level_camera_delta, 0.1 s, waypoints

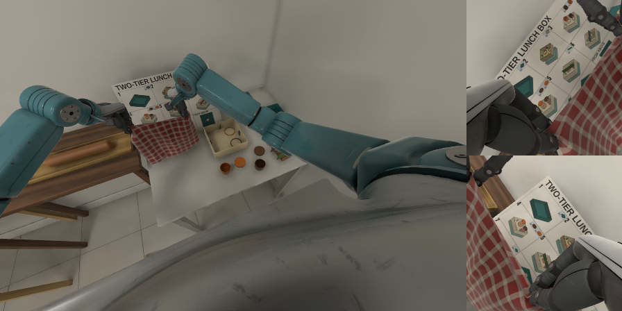R -186 424 434, 0 100 0, -68 0 73, 0, tips 15 41 125, 21 49 125, 5 48 125. L -364 423 359, 0 100 0, 5 0 -100, 0, tips 14 -40 125, 22 -49 125, 2 -48 126. Base. Head -23 59. Camera 1428, 0 86 51, 100 0 0

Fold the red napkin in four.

R500501500501500500500t504528487i498481491m500491495 L500500500501500500500t505471487i498517491m503508495 B500500500
